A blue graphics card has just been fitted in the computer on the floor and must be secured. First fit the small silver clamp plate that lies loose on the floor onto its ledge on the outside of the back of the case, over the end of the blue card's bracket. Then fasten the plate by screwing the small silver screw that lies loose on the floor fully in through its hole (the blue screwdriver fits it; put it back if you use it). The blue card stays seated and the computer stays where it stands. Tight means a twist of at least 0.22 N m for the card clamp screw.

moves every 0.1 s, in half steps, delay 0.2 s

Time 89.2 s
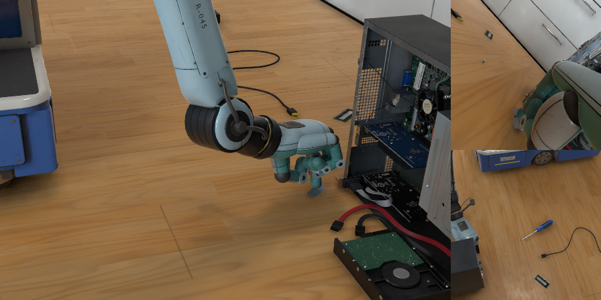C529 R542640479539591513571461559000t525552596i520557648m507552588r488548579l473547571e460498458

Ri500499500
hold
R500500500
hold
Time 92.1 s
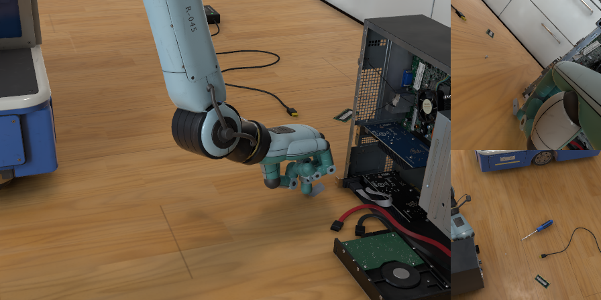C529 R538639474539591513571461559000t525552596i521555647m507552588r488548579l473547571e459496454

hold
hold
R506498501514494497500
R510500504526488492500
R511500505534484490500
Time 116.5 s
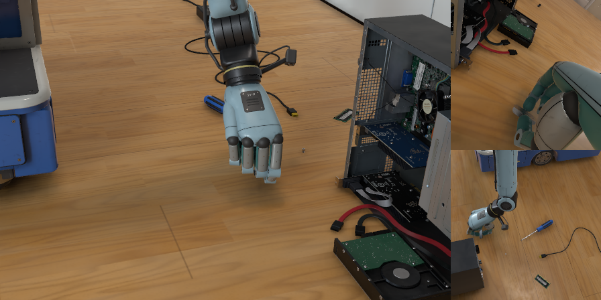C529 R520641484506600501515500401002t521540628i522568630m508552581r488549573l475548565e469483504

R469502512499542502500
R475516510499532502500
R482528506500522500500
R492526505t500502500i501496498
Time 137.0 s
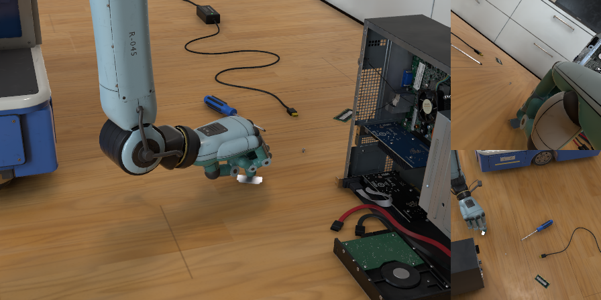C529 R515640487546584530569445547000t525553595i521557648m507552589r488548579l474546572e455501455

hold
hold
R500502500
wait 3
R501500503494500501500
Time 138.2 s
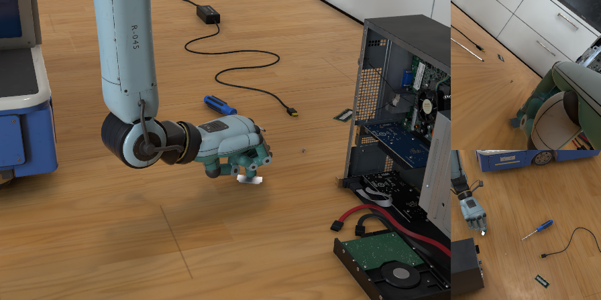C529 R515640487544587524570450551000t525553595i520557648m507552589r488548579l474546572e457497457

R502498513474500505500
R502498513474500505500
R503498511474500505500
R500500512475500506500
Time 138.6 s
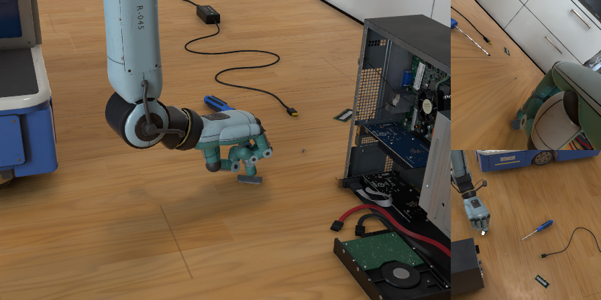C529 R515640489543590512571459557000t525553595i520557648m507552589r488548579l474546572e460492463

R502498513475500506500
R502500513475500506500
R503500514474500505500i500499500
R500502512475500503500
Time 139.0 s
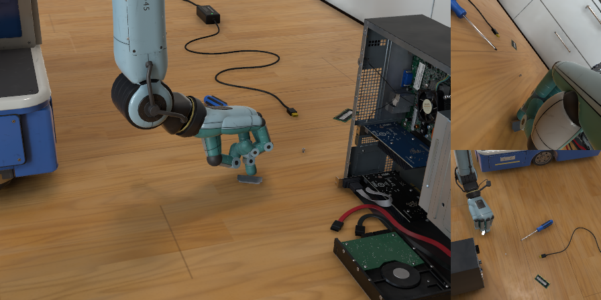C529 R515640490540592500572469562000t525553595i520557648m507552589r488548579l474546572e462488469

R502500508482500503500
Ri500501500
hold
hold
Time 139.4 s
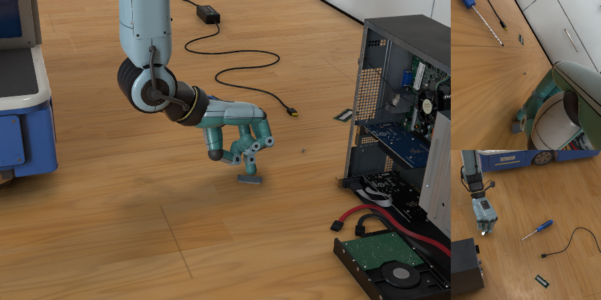C529 R515640491539592490573477565000t525553595i521556648m507552589r488548579l474546572e463485474

hold
R499490497506500499500
R500484493515500498500
R498484487526500495500
R498492485535500493500
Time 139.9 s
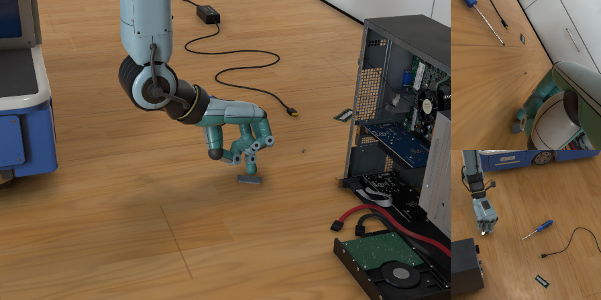C529 R515640491539592490573476565000t525553595i521557648m507552589r488548579l474546572e463484473

R497498482540500492500
R495502481543500491500
R498504480544500494500
R495506481542498493500
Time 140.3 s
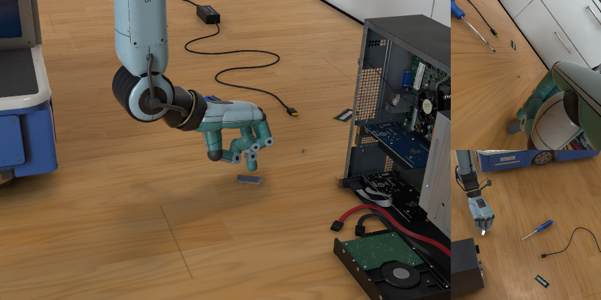C529 R515638489542591506572463559000t525553595i521557648m507552589r488548579l474546572e461489464

R498508485536500494500
R497510486529500495500
hold
R499504494511500497500
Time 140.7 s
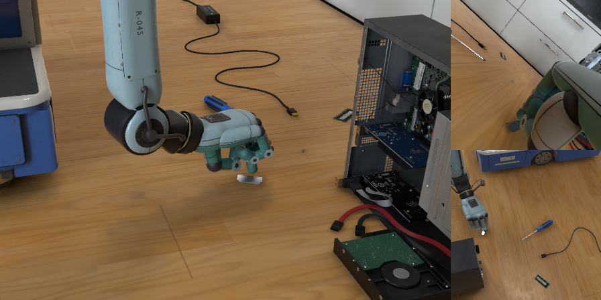C529 R515639488544586525570449550000t525553595i521557648m507552589r488548579l474546572e456498457

hold
hold
hold
hold
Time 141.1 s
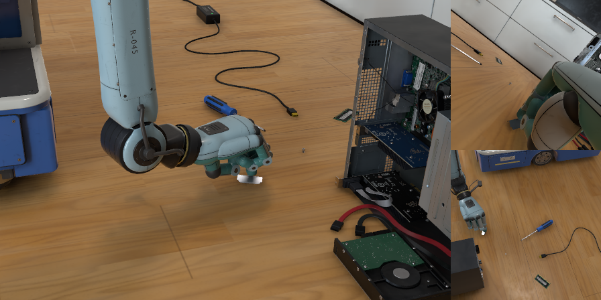C529 R515639487545584530570445547000t525553595i521557648m507552589r488548579l474546572e455501455

R500502500
R500504500
hold
hold
Ri499503501
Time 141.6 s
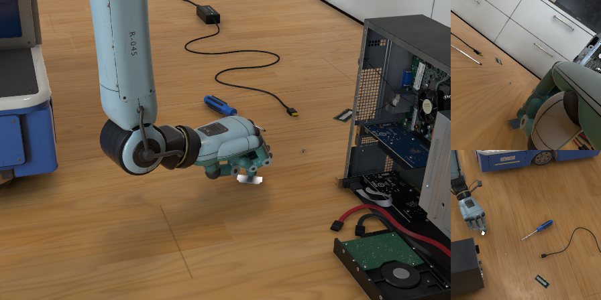C529 R515640487545584531570445547000t525553595i521557648m507552589r488548579l474546572e454501455

hold
Ri499503501
Ri500502501
Ri501496499
Ri501496499
hold
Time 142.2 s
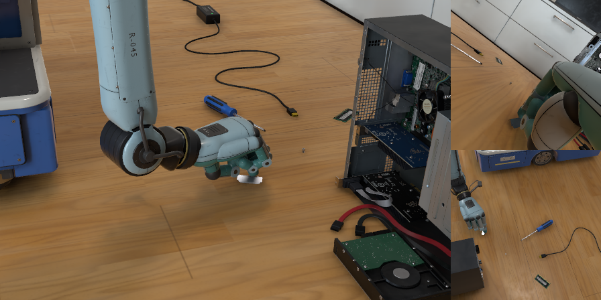C529 R515640487545584531570445547000t525553595i520560649m507552589r488548579l474546572e454501455

hold
R499500502494500501500
R500500504487500502500i500499500
R500498507482500503500
R502498508478500505500i500499499
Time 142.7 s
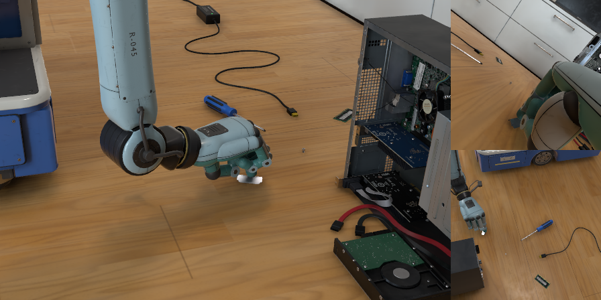C529 R515640487545584529570446548000t525553595i521558648m507552589r488548579l474546572e455500456

R502496508476500504500
R501496510474500505500i500497499
R500496512474500505500i500498500
R503496511474500505500
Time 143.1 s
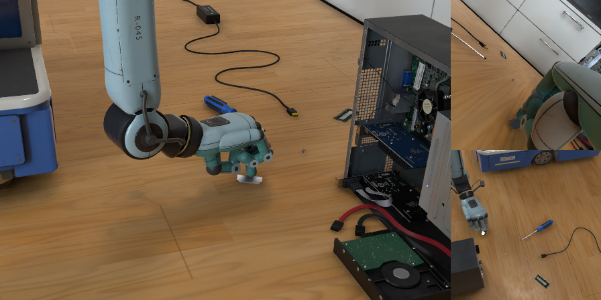C529 R515640488543588518571454554000t525553595i521557648m507552589r488548579l474546572e458495459

R500498512474500505500
R503498511474500505500i500501500
R503498511474500505500
R501500510475500506500
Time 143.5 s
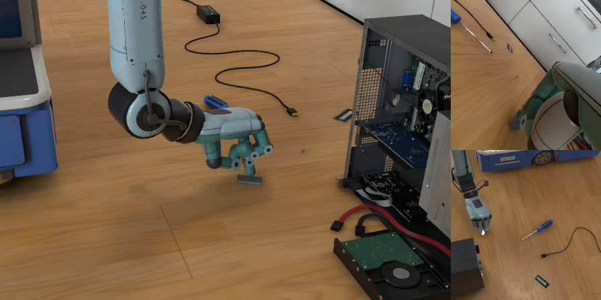C529 R515639489542591507572462559000t525553595i521555647m507552589r488548579l474546572e460491464

R502498508482500503500
hold
hold
hold
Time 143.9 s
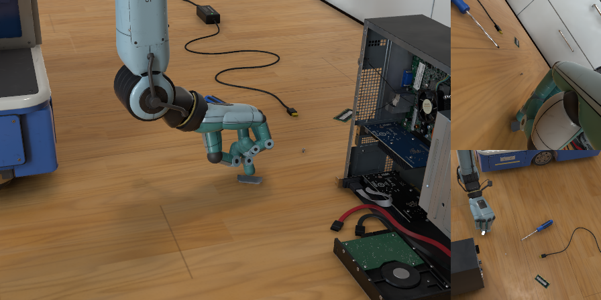C529 R515639490540592496572471563000t525552596i521554647m507552589r488548579l474546572e462486470

hold
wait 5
R498496496510500499500
R496490491521500496500
R497492486534500495500
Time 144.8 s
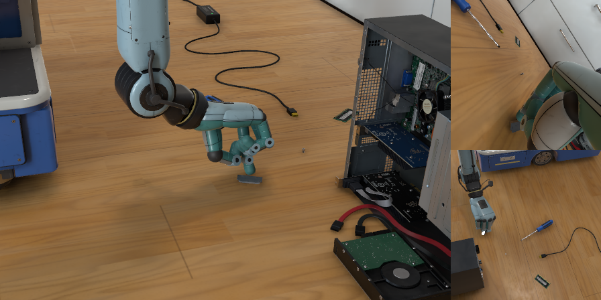C529 R515639490540592495572472563000t525552596i521554647m507552589r488548579l474546572e462486470

R499496483542500493500
R497500482545500492500
R497504482545500492500
R496508483537500493500
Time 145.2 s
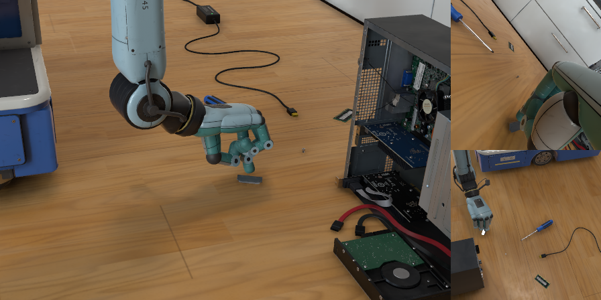C529 R515638489542590510572460557000t525552596i521554647m507552589r488548579l474546572e460491462

R498510487529500495500
R497508493519498495500
R499504494511500497500
hold
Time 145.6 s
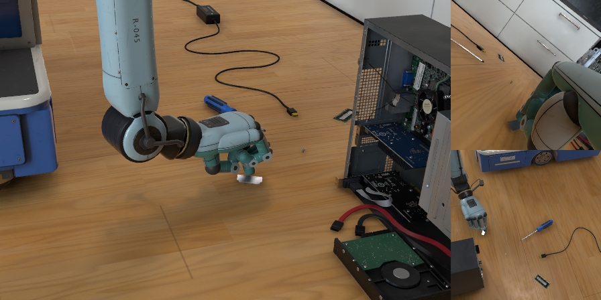C529 R515639487545585527570447548000t525552596i521554647m507552589r488548579l474546572e455499456

R500500500
hold
hold
R500502500
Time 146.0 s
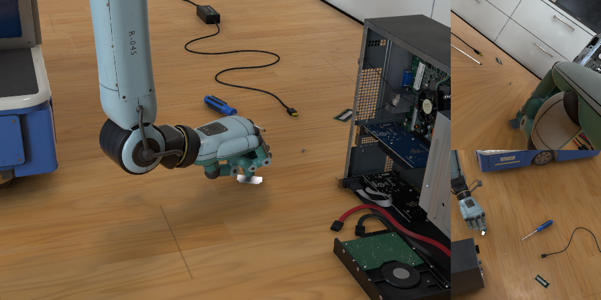C529 R515639487545584530570445547000t525552596i521554647m507552589r488548579l474546572e454501455

hold
R500504500
R500502500
hold
hold
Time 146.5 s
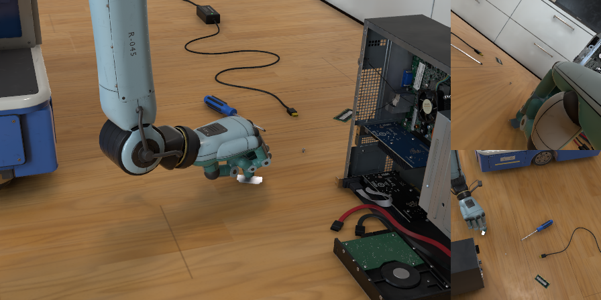C529 R514640487545584530570445547000t525552596i521554647m507552589r488548579l474546572e454501455

hold
Ri499503501
hold
Ri499504501
Ri499504501
Ri499504501
Ri499505502
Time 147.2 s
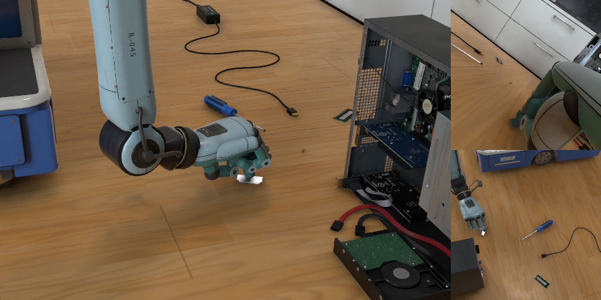C529 R514640487545584530570445547000t525552596i521555647m507552589r488548579l474546572e454501455

hold
Ri499505501
hold
hold
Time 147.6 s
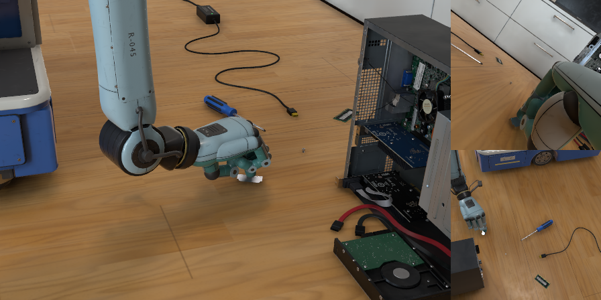C529 R514640487545584530570445547000t525552595i520559649m507552589r488548579l474546572e454501455

R500502500i500499500
Ri500498500
hold
Ri500498499
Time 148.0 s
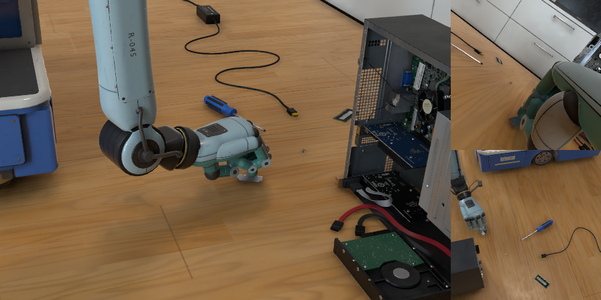C529 R514640487545584530570445547000t525552595i520560649m507552589r488548579l474546572e454501455

Ri501497499
Ri501497499
Ri500501500
Ri500499500
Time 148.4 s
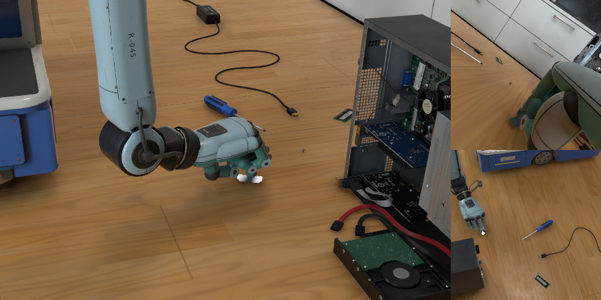C529 R515640487546584530570445547000t525552595i520558648m507552589r488548579l474546572e454501455

hold
Ri499500500
Ri500497499
hold
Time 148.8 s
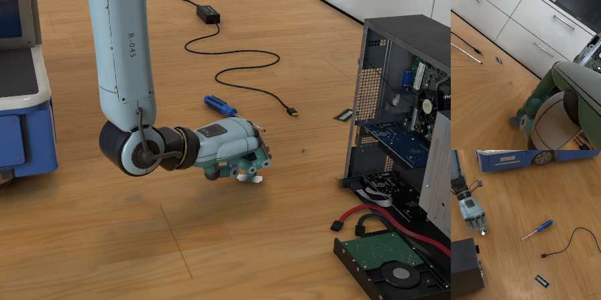C529 R514640487546584530570445547000t525552595i520558649m507552589r488548579l474546572e454501455

R501500503497500501500i501496499
R500498504492500502500i500498499
R500498504489500503500
R500500504
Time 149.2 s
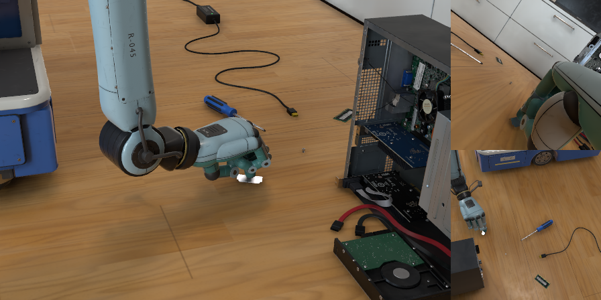C529 R515640487545584530570446547000t525552595i521556648m507552589r488548579l474546572e454501456

hold
hold
hold
R501500503494500501500
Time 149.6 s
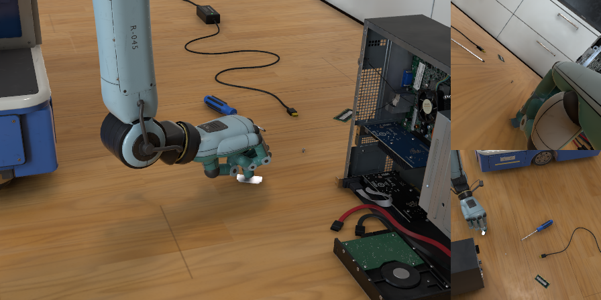C529 R514640487545586526570448549000t525552596i521554647m507552589r488548579l474546572e455499457

R500498504492500502500
R501498506490500501500i499502501
hold
Ri499503501
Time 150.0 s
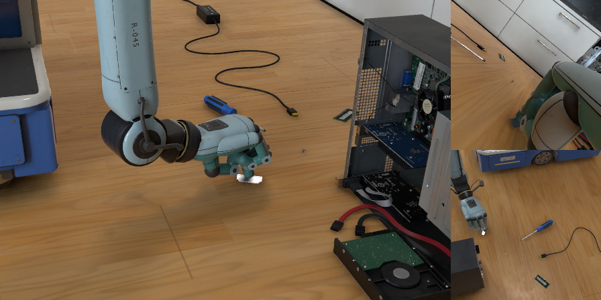C529 R515640488544586524570450550000t525552596i521554647m507552589r488548579l474546572e456497458

Ri499503501
Ri499503501
Ri499503501
hold
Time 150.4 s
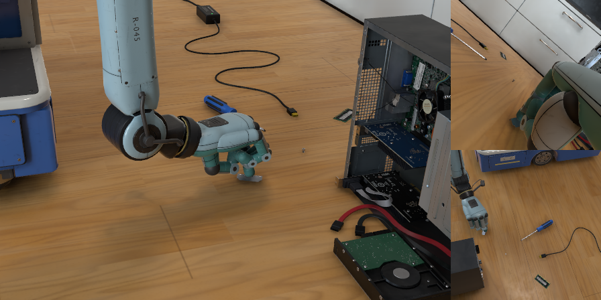C529 R514640488544587522570451552000t525552595i521556648m507552589r488548579l474546572e457497458

hold
R502500501494500501500
R502500504492500502500
R502500504492500502500
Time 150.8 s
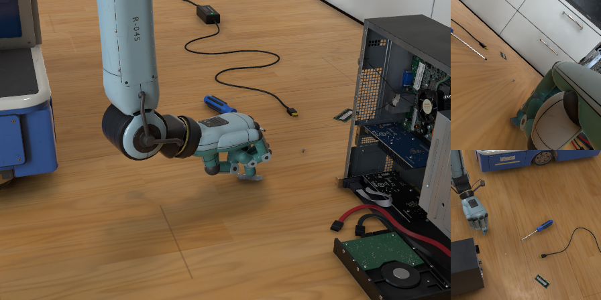C529 R514640488544587522570451552000t525552595i520558648m507552589r488548579l474546572e457497459

R501500503
hold
hold
Ri500499500
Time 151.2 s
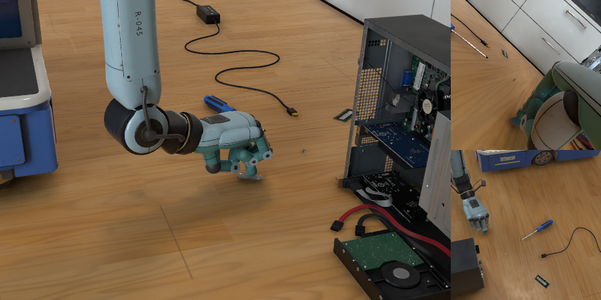C529 R515640488543588519571454553000t525552595i520558649m507552589r488548579l474546572e458495460

hold
hold
hold
R501500503492500502500i500499500
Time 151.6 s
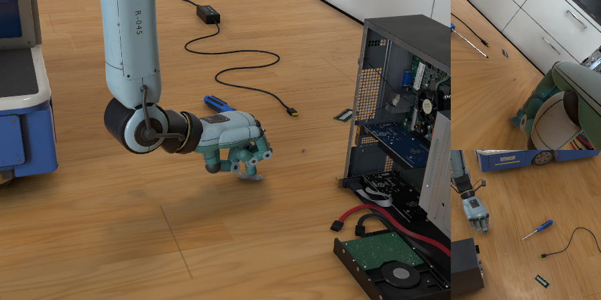C529 R515640488543588518571454553000t525552595i520558648m507552589r488548579l474546572e458495460

R500500507485500502500
hold
Ri500499500
hold
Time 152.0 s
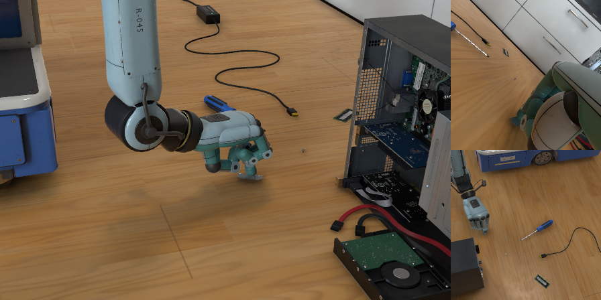C529 R515640488543589515571457555000t525552595i520557648m507552589r488548579l474546572e459493462

hold
hold
R502500504492500502500
R501500506486500503500
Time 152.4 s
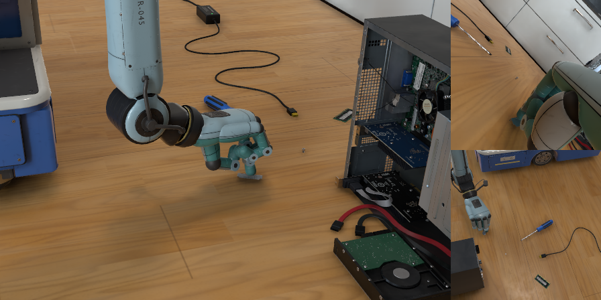C529 R515640489543590512571458556000t525552595i520557648m507552589r488548579l474546572e459492462

R503500507486500503500
hold
Ri500499500
hold
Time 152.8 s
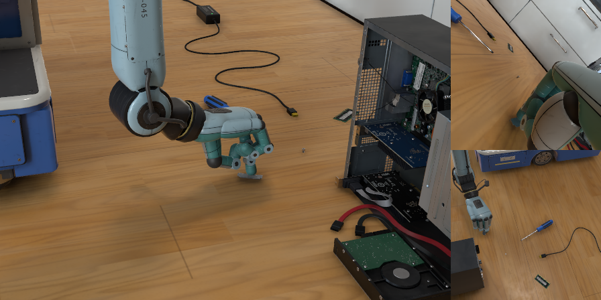C529 R515640489541591507572463559000t525552595i520557648m507552589r488548579l474546572e460490465

hold
hold
R500500504492500502500i500501500
R499500506485500502500
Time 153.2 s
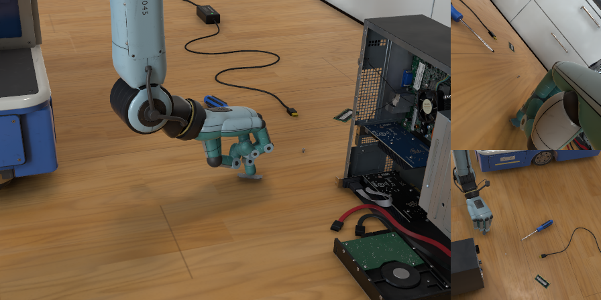C529 R515640489541591506572463559000t525552595i521556648m507552589r488548579l474546572e461490465

R500500507
Ri499502501
hold
Ri499503501
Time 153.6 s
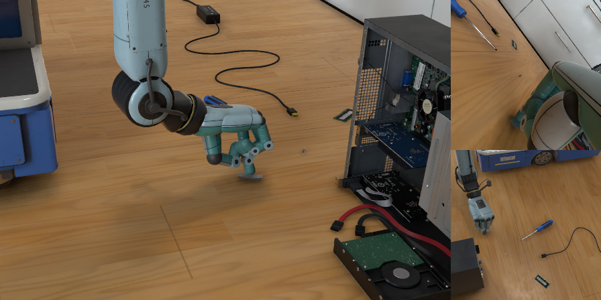C529 R515640490540591501572468561000t525552596i521555647m507552589r488548579l474546572e461488468

hold
hold
hold
R502500501493500500500
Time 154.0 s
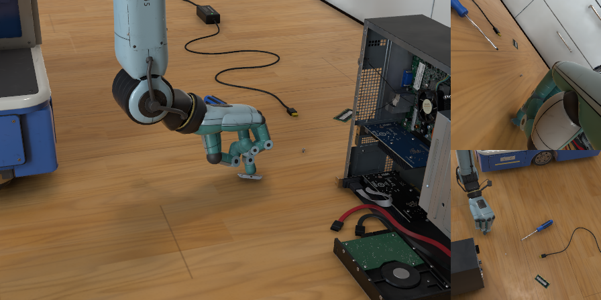C529 R515640490540592500572468561000t525552595i520557648m507552589r488548579l474546572e462488468

R502500504486500503500
R503500507486500503500
hold
hold
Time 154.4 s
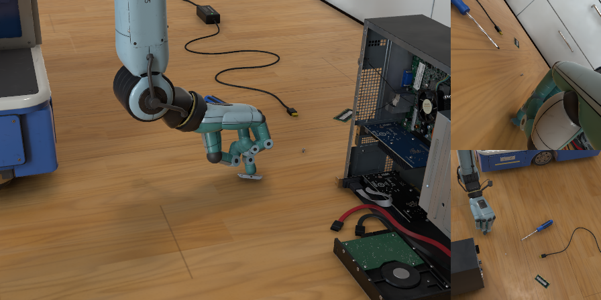C529 R515640490539592496572472563000t525552595i520557648m507552589r488548579l474546572e462486471

hold
hold
R501502503493500500500
R500502504486500501500
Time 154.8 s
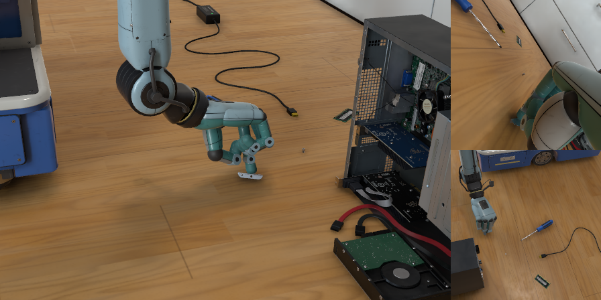C529 R515640491539592494573473563000t525552595i520557648m507552589r488548579l474546572e462486472

R501502506
R500502504490500501500
hold
hold
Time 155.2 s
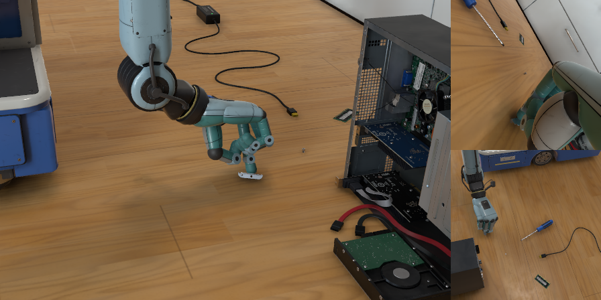C529 R515640491539592489573477565000t525552595i520557648m507552589r488548579l474546572e463485474

hold
hold
R502500501493500503500
R501502506487500502500
R501502506487500502500
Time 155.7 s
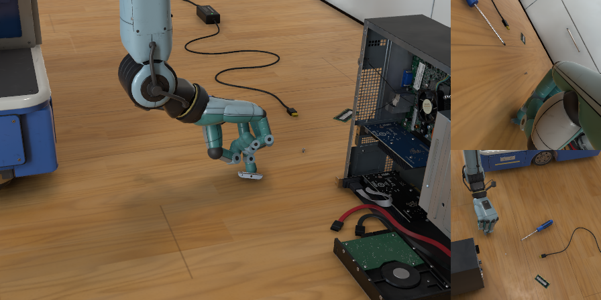C529 R515640491538591487573478565000t525552595i520558648m507552589r488548579l474546572e463484475

R500502504492500502500
hold
hold
hold
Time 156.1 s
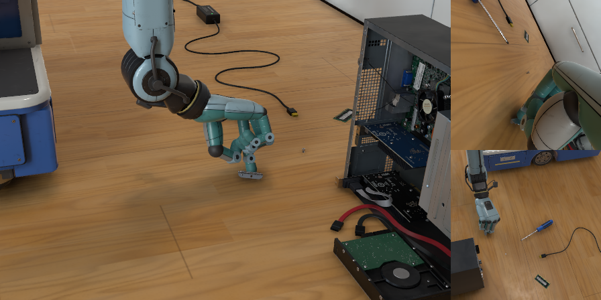C529 R515640492537591483573483566000t525552595i520558648m507552589r488548579l474546572e463483478

R501502503493500500500i500499500
R501502506487500502500
R501502506487500502500
hold
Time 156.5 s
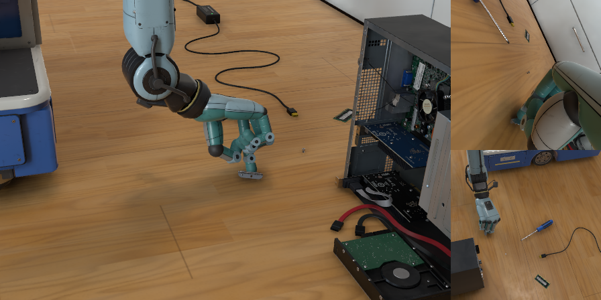C529 R515640492537591480573485567000t525552595i520558648m507552589r488548579l474546572e463483479

hold
hold
Ri500498499
hold
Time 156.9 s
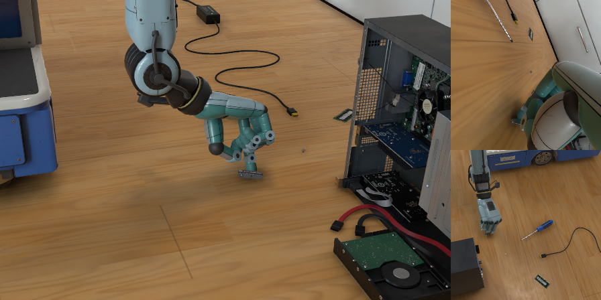C529 R515640492537590477573487567000t525552595i520558648m507552589r488548579l474546572e463482481

Ri500497499
R502500501497500501500i500501501
R502500504492500502500
R501502506487500502500
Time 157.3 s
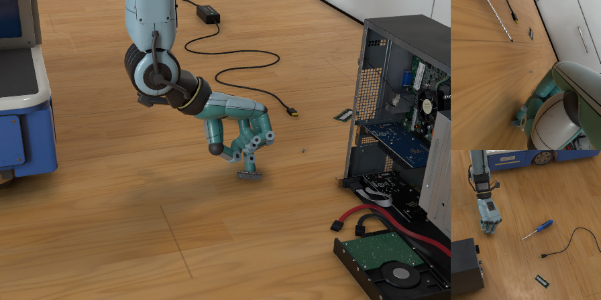C529 R515640492537590477573488567000t525552595i521556648m507552589r488548579l474546572e463482481

R501502506489500503500
hold
hold
hold
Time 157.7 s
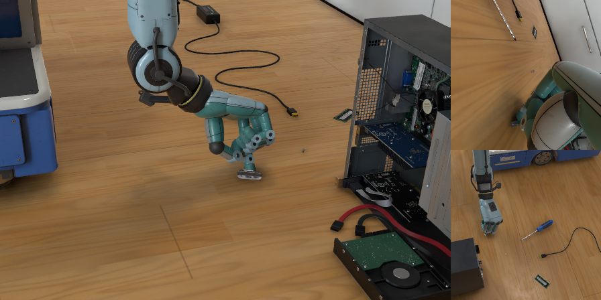C529 R515641493536589472573492568000t525552595i521555648m507552589r488548579l474546572e464482484

hold
hold
R501498503
hold
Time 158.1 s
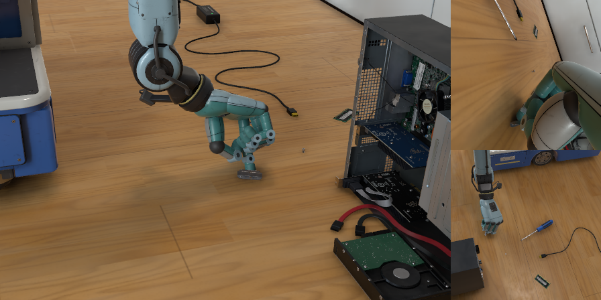C529 R515641493535589472573493568000t525552595i521555648m507552589r488548579l474546572e464482484

hold
R501500503
R500500504
R501498506
